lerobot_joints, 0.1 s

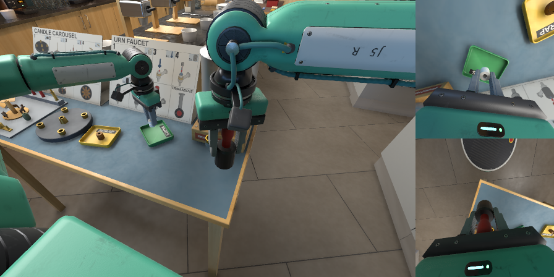R joints 115 5 -87 104 -66 88 -113, 392 111 226, 0 1 -100, -55 83 1, 40. L joints 115 68 -119 102 98 -82 8, 555 445 77, 1 0 -100, 39 92 0, 22. Torso joints 561. Camera 131 36 507, 67 29 -69, 40 -92 0
{"right_j1.pos": 114.5, "right_j2.pos": 4.5, "right_j3.pos": -87.2, "right_j4.pos": 104.4, "right_j5.pos": -65.6, "right_j6.pos": 87.6, "right_j7.pos": -113.4, "right_grip.pos": 36, "left_j1.pos": 115.4, "left_j2.pos": 68.1, "left_j3.pos": -119.4, "left_j4.pos": 101.9, "left_j5.pos": 97.5, "left_j6.pos": -82.1, "left_j7.pos": 7.7, "left_grip.pos": 20, "t1.pos": 561.1}

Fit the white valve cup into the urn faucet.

{"right_j1.pos": 114.5, "right_j2.pos": 4.6, "right_j3.pos": -87.2, "right_j4.pos": 104.4, "right_j5.pos": -65.6, "right_j6.pos": 87.6, "right_j7.pos": -113.4, "right_grip.pos": 29, "left_j1.pos": 117.8, "left_j2.pos": 66.3, "left_j3.pos": -116.5, "left_j4.pos": 103.6, "left_j5.pos": 100.0, "left_j6.pos": -86.4, "left_j7.pos": 11.3, "left_grip.pos": 0, "t1.pos": 561.1}
